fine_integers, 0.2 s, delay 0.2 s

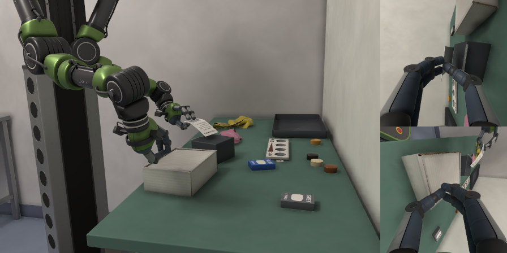R 540 -60 127, -28 77 -57, -20 54 82, 0, tips 0 -5 145, 12 4 146, -12 4 146. L 326 270 135, 98 -20 -9, -9 -1 -100, 0, tips 0 5 145, 12 -7 146, -12 -7 147. Base. Camera 1206 -639 374, -68 70 -20, 72 69 -4
54042,-5998,12736,4626,-26107,-13587,0,0,-487,14491,1151,367,14643,-1152,368,14630,32583,26983,13510,-11895,14143,-13237,0,0,516,14512,1152,-685,14589,-1151,-701,14690,0,0,0

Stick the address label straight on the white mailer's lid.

54119,-5967,12707,4622,-26106,-13585,0,0,-397,14372,1151,312,14599,-1151,205,14513,34843,27397,14929,-10379,15959,-15319,0,0,-926,13765,1151,598,13926,-1151,529,14087,1,-28,-7
